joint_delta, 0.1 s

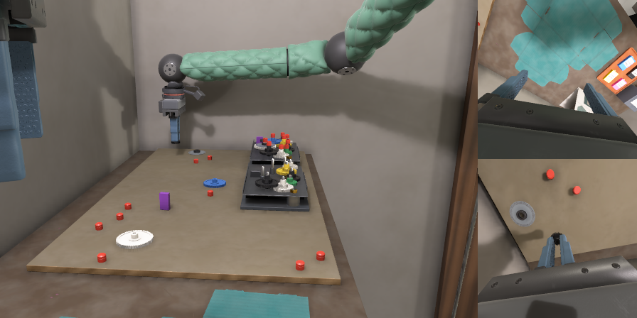R joints -24 60 30 78 62 -86 -1, 441 -969 880, 1 -1 -100, 42 91 0, 12. L joints 79 28 -85 103 80 -92 74, 739 -13 1094, 0 0 -100, 0 100 0, 110. Torso joints 836. Base. Camera 693 297 1153, -33 -91 -26, -94 34 0

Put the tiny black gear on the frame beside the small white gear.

R430464565595491471537488 L500499500498500500499500 B500500500
